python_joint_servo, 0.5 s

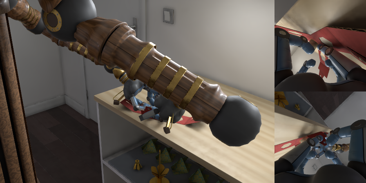R joints 69 66 -119 115 101 -39 -61, 502 -65 72, -2 80 -60, -1 60 80, 15, tips 0 0 179, 34 0 132, 0 34 132, -34 0 132. L joints 57 67 -123 106 74 -17 -21, 616 38 14, 28 -73 -62, -22 58 -78, 14, tips 0 -1 178, 34 0 132, 0 -34 132, -34 0 132. Torso joints 433. Base. Camera -297 -961 725, 57 71 -42, 77 -64 -2
right.servo_j([1.205, 1.156, -2.079, 2.014, 1.766, -0.677, -1.071])
right.gripper.move(0.015)
right.move_thumb(0.000, 0.000, 0.179)
right.move_index(0.034, 0.000, 0.132)
right.move_middle(0.000, 0.034, 0.132)
right.move_ring(-0.034, 0.000, 0.132)
left.servo_j([0.996, 1.172, -2.142, 1.850, 1.285, -0.305, -0.364])
left.gripper.move(0.014)
left.move_thumb(0.000, -0.001, 0.178)
left.move_index(0.034, 0.000, 0.132)
left.move_middle(0.000, -0.034, 0.132)
left.move_ring(-0.034, 0.000, 0.132)
torso.move(0.433)
base.move(0.000, 0.000, 0.000)

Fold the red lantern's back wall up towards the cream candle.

right.servo_j([1.099, 1.160, -1.956, 1.937, 1.838, -0.721, -1.056])
right.move_thumb(0.000, -0.001, 0.179)
right.move_middle(0.000, 0.034, 0.133)
right.move_ring(-0.035, 0.000, 0.132)
left.servo_j([0.996, 1.172, -2.141, 1.851, 1.283, -0.308, -0.362])
left.gripper.move(0.021)
left.move_thumb(0.000, 0.006, 0.181)
left.move_index(0.034, 0.000, 0.133)
torso.move(0.431)
